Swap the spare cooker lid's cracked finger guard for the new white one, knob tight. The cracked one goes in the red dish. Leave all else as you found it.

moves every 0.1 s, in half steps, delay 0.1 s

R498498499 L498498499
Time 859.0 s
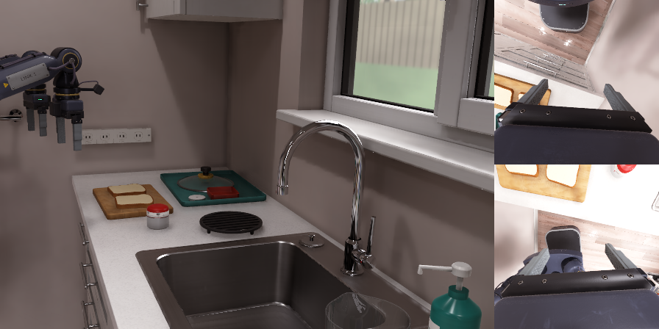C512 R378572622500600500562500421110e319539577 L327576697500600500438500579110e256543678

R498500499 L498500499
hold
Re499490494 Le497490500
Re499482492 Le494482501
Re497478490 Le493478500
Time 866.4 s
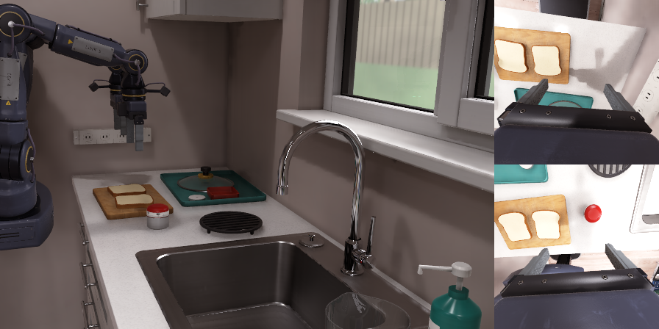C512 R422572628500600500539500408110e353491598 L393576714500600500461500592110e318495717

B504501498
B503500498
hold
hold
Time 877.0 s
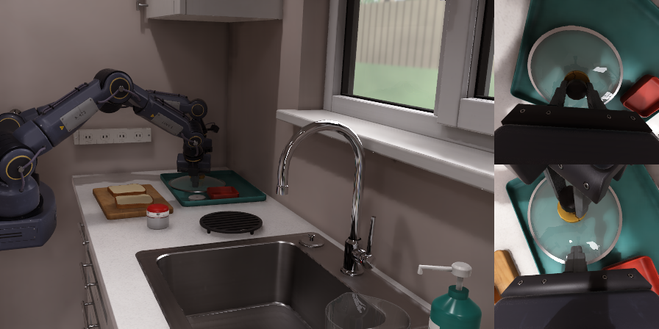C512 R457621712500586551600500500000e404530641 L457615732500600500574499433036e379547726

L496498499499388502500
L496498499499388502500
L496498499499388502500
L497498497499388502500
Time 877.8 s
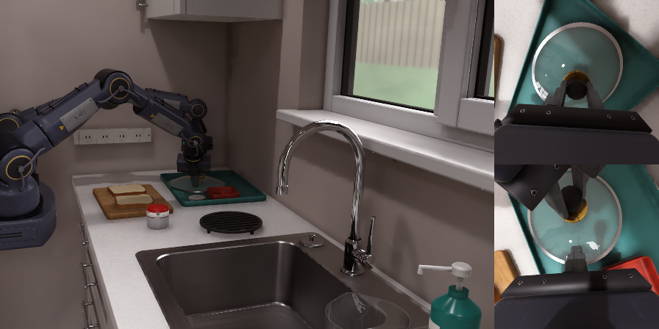C512 R457621712500586551600500499000e404531641 L457615732501600500562499579036e379544722

L498498499500386500500e505506498
L498498499498384499500
L498498499498388499500
L498498499498388499500
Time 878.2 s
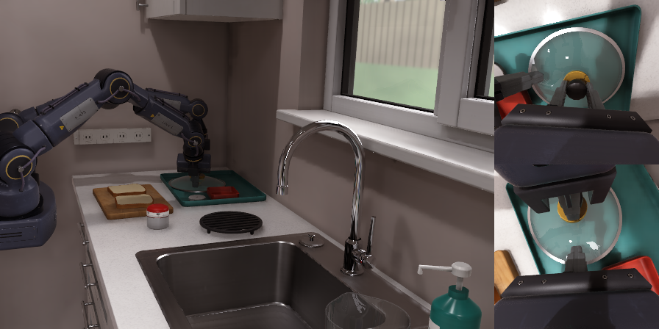C512 R457621712500586551600500499000e404530641 L457615732500600500483500598036e380544721

L498498499498388499500
L498498499500388500500
L498498499500386500500
L498498499501384498500
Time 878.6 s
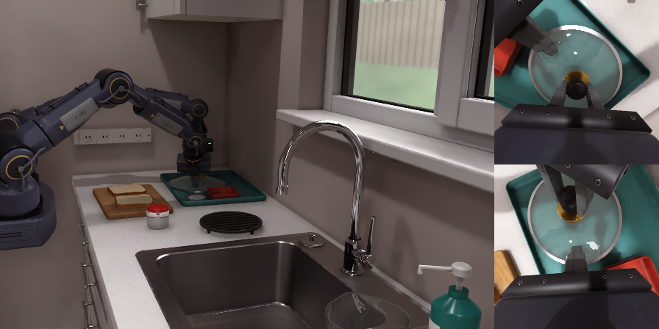C512 R457621712500586551600500499000e404530641 L457615732499600500416499554036e381543719

L498500499501388498500
L498500499500390500500
L498500499500388500500
L498500499501386498500
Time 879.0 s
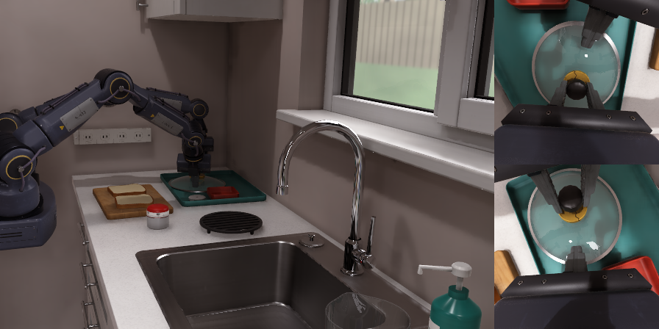C512 R457621712500586551600500499000e404530641 L457615732500600500407500464036e381543716

L496500499500388500500
L496500499500392500500
L496500499502398501500
L496500499502428501500
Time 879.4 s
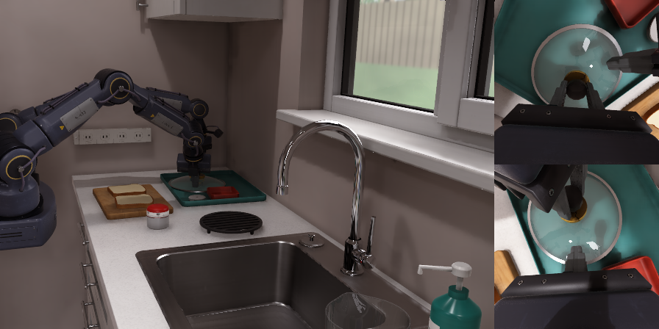C512 R457621712500586551600500500000e404530641 L457615732500600499454500411036e382542714

L496500499502462501510
L496500499502484501500
hold
hold
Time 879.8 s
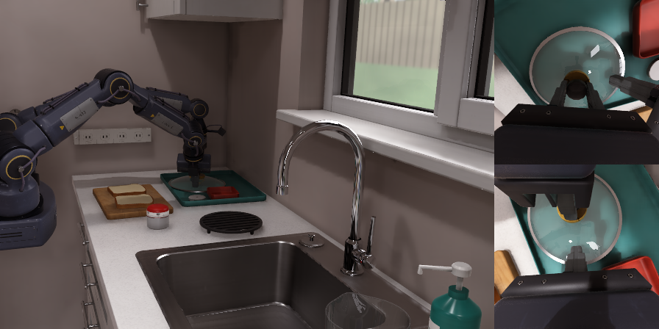C512 R457621712500586551600500500000e404530641 L457615732500600500488500401036e382542713

L498498499500500500500
hold
hold
hold
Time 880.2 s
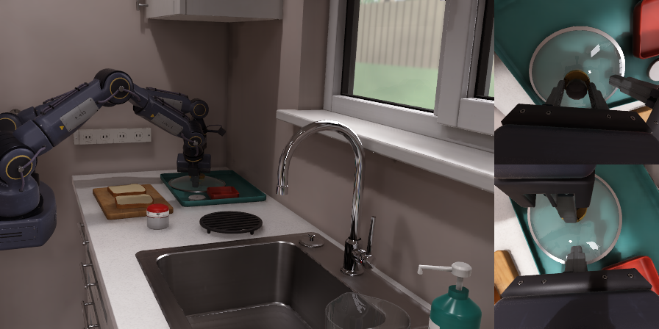C512 R457621712500586551600500499000e404530641 L457615732500600499489499401046e382542713

L499498497500516500500
L499498497500538500500
L498500499500568500500
L498500499501594498500
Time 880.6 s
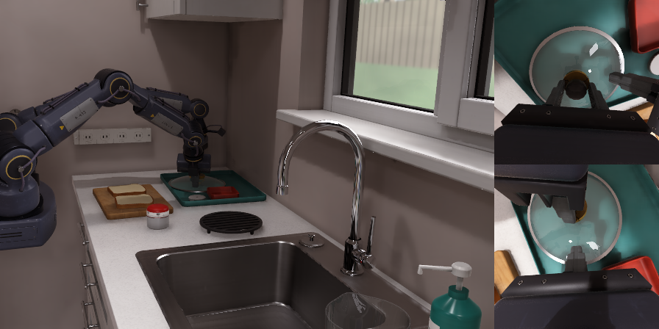C512 R457621712500586551600500499000e404530641 L457615732500600500476499403046e382542713

L498498499501608498500
L496498499500610500500
L498498499500612500500
L498498499500614500500
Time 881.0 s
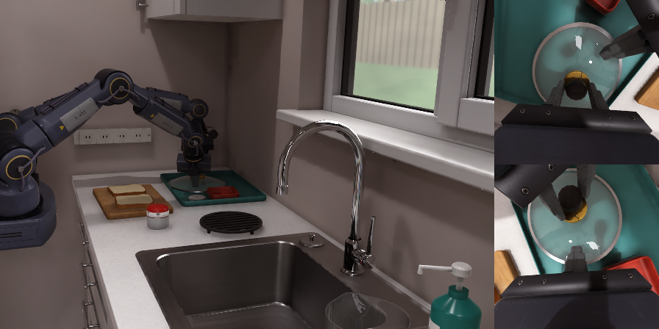C512 R457621712500586551600500499000e404530641 L457615732500600500416500445046e381542715

L498498499500612500500
L498498499500610500500
L498500499500612500500
L496500499500610500500
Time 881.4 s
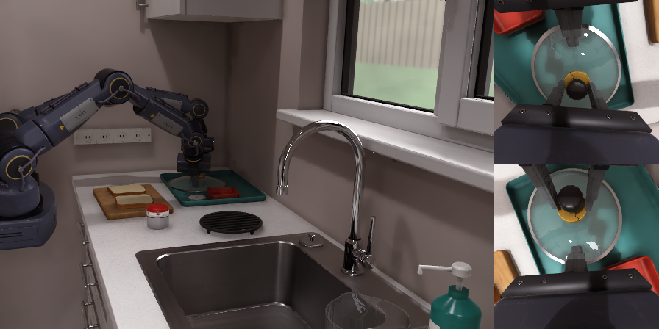C512 R457621712500586551600500499000e404530641 L457615732500600500403500526046e381543717

L496498499500612500500
L498498499500614500500
L498498499500612500500
L496500499500612500500
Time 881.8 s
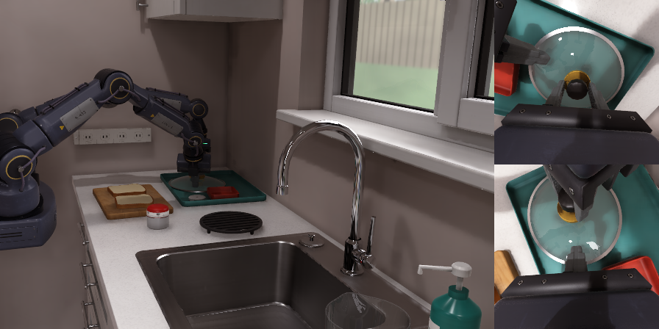C512 R457621712500586551600500499000e404530641 L457615732500600500454500589046e380543719

L496498499500614500500
L498498499500614500500
L498500499500612500500e499514515
L498500499500614500500
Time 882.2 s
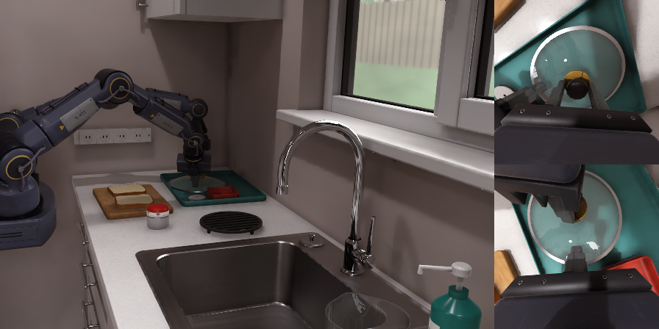C512 R457621712500586551600500499000e404530641 L457615732500600500534500594046e380544721

L498500499500614500500
L499498497501610498500
L498498499501612498500
L498498499500612500500
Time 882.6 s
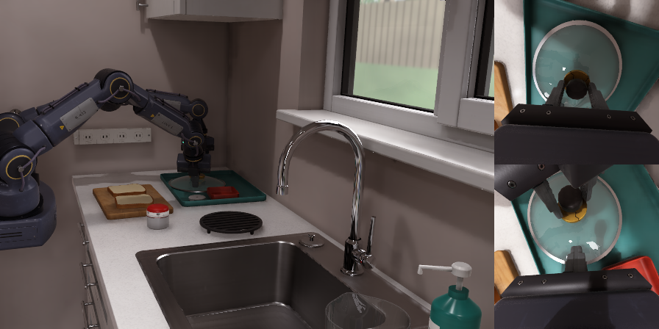C512 R457621712500586551600500499000e404530641 L457615732500600500593500538046e379545724

L498498499500612500500
L499498497500612500500
L496498499500610500500
L496500499500600500500
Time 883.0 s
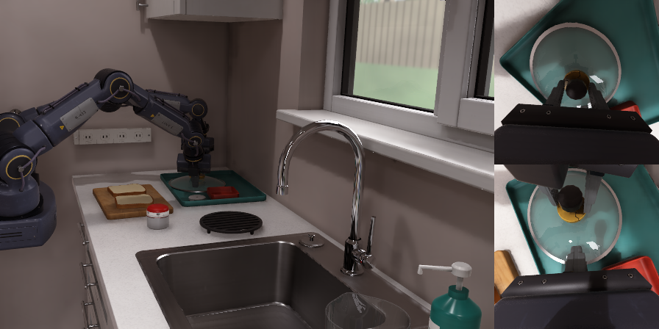C512 R457621712500586551600500499000e404530641 L457615732500600500590500457046e379546725

L498500499500570500500
L498500499500540500500
L499498497500516500500
hold
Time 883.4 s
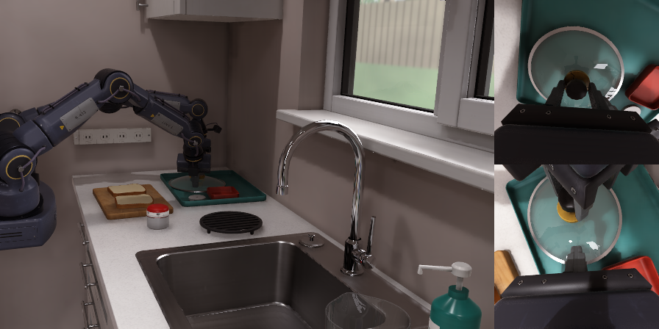C512 R457621712500586551600500499000e404530641 L457615732500600500555500417046e379547726

hold
L498500499
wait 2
L498498499500500500460
L498498499500500500460
L497498497501498498460
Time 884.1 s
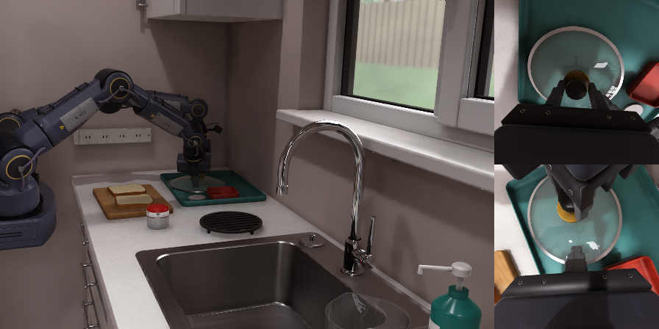C512 R457621712500586551600500499000e404530641 L457615732499600500554500416046e379547726

L497498497501496498500
L499498497498484499463
L499498497498464499500
L499498497500432500500
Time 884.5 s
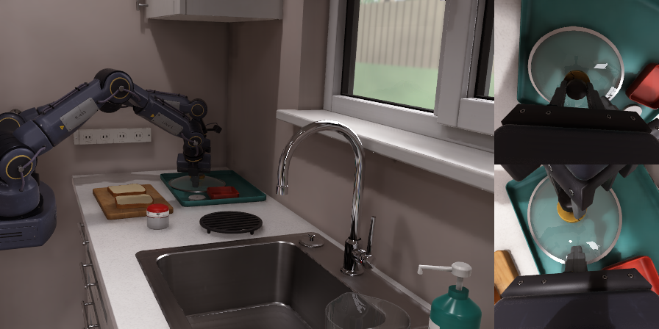C512 R457621712500586551600500499000e404530641 L457615732500600500558500418036e379547726

L499498497500406500500
L499498497500392500500
L499498497500386500500
L499498497500388500500
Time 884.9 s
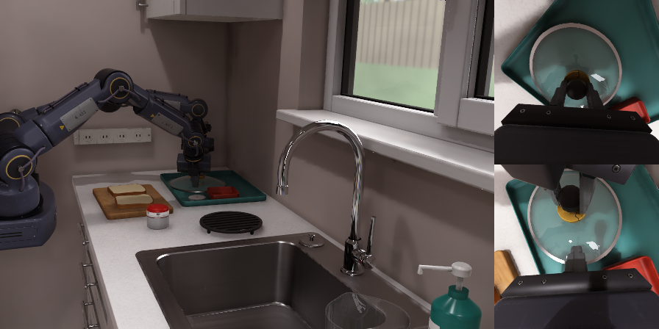C512 R457621712500586551600500499000e404530641 L457615732500600500595500468036e379546725

L499498497500388500500
L499498497500388500500
L499498497500388500500
L499498497500386500500e501502496
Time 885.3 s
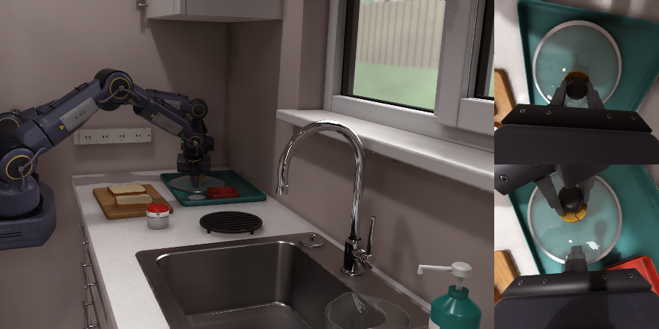C512 R457621712500586551600500499000e404530641 L457615732500600500588500548036e380545723

L499498497500388500500
L499498497500386500500
L499500497500386500500
L499500497500388500500
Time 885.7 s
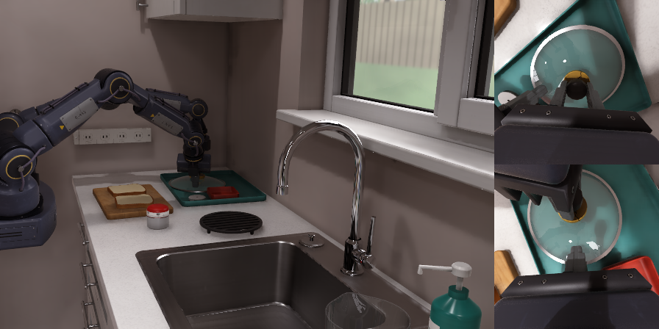C512 R457621712500586551600500499000e404530641 L457615732500600500523500597036e380544722

L499500497500388500500
L499500497500388500500
L499500497500386500500
L499500497500386500500
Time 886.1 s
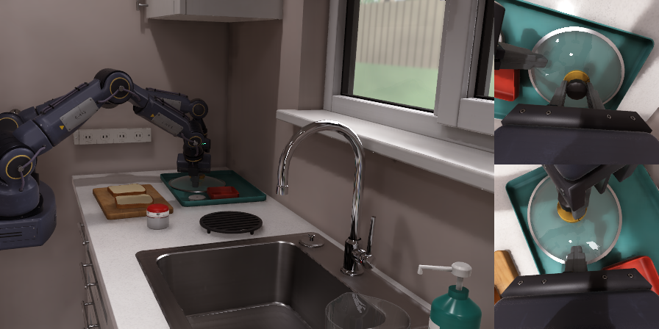C512 R457621712500586551600500499000e404530641 L457615732500600500444500583036e380543720

L497500497500388500500
L497500497500386500500
L497500497500388500500
L499500497500386500500
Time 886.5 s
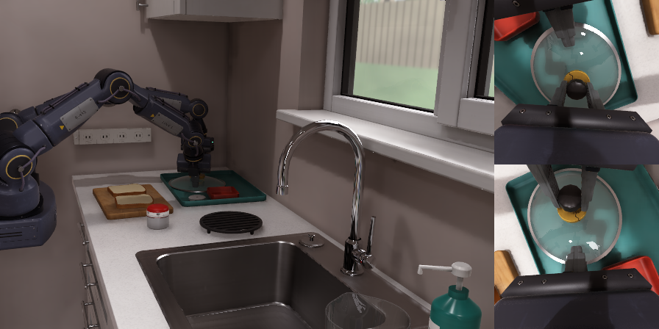C512 R457621712500586551600500499000e404530641 L457615732500600500401500514036e381542717

L499500497500386500500
L499500497500386500500
L499500497500388500500
L499500497500392500500
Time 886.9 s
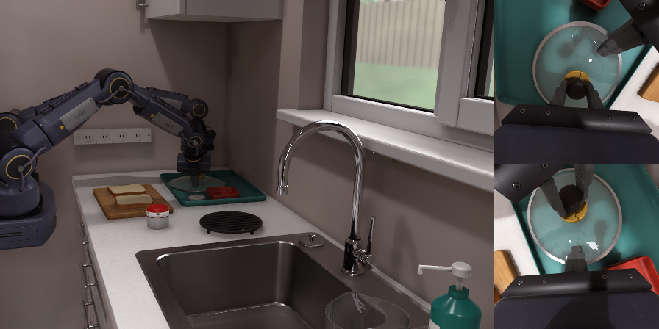C512 R457621712500586551600500499000e404530641 L457615732500600500423500436036e381542715

L499500497500400500500
L499500497500428500500
L499500497500462500510
L499500497500484500500
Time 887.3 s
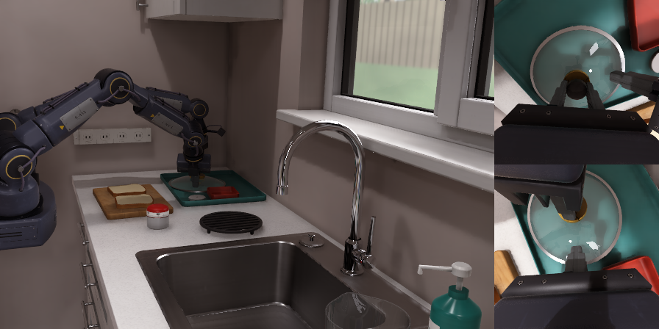C512 R457621712500586551600500499000e404530641 L457615732500600500484500401036e382542712

hold
hold
hold
L496500501
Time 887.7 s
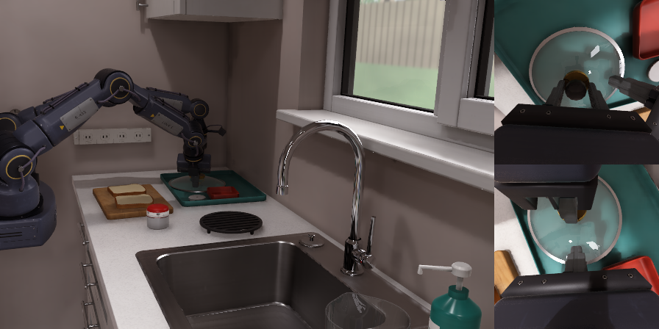C512 R457621712500586551600500499000e404530641 L457615732500600500489500401046e382542712

hold
hold
hold
hold
L498496499500516500500
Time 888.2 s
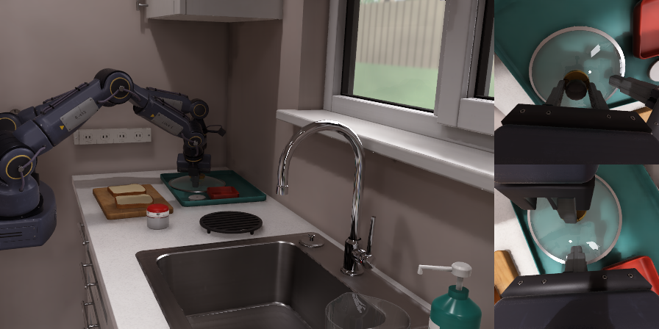C512 R457621712500586551600500499000e404530641 L457615732500600500488500401046e382542712

L497496501500536500500
L497496501500568500500
L498498499500596500500
L499498497500610500500
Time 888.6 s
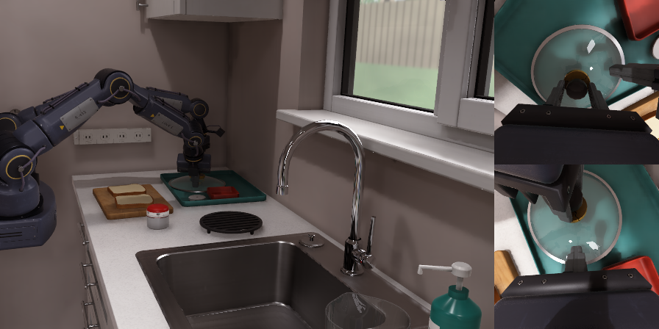C512 R457621712500586551600500499000e404530641 L457615732500600500454500411046e382542713

L498498499500612500500
L498498499500614500500e497510520
L498500499500612500500
L498500499500612500500
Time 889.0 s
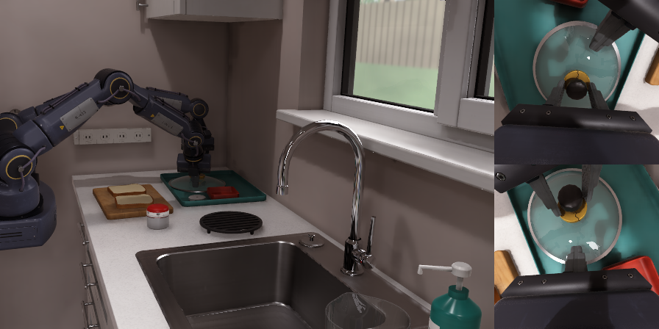C512 R457621712500586551600500499000e404530641 L457615732500600500403500474046e381542716

L496498499500612500500
L496498499500614500500
L498498499500614500500
L498500499500612500500
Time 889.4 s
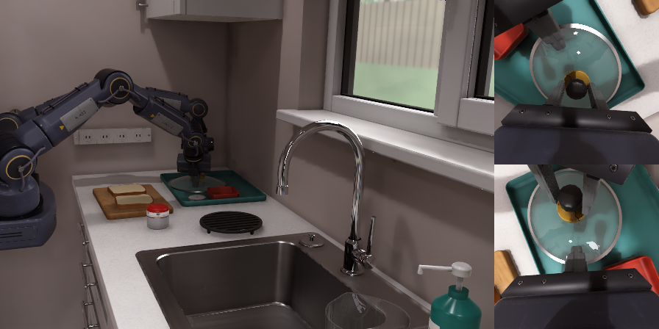C512 R457621712500586551600500499000e404530641 L457615732500600500416500554046e380542719

L498500499500614500500
L496498499500612500500
L496498499500612500500
L498498499500614500500
